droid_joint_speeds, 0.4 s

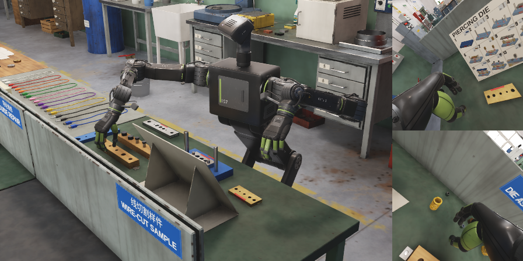R joints 101 50 -101 90 69 -61 52, 602 -269 115, 0 2 -100, 100 -9 -1, 32, tips 15 23 125, 24 70 125, 6 71 126, -10 40 66, -22 39 60. L joints 95 85 -71 114 82 -79 30, 436 397 209, 0 0 -100, -100 -1 0, 33, tips 15 -23 124, 23 -70 126, 6 -70 125, -10 -40 66, -21 -39 59. Torso joints 368. Base. Camera 1695 1117 939, -70 -59 -41, -63 77 -3

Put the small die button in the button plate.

[-0.30, -0.12, 0.10, -0.89, 0.34, 0.39, -0.85, 0.67, 0.000, 0.000, 0.000, 0.000, 0.000, 0.000, 0.000, 0.000, 0.000, 0.000, 0.000, 0.000, 0.000, 0.000, 0.000, 0.00, 0.00, 0.00, 0.00, 0.00, 0.00, 0.00, 0.66, 0.000, 0.000, 0.000, 0.000, 0.000, 0.000, 0.000, 0.000, 0.000, 0.000, 0.000, 0.000, 0.000, 0.000, 0.000, 0.000, 0.000, 0.000, 0.000]
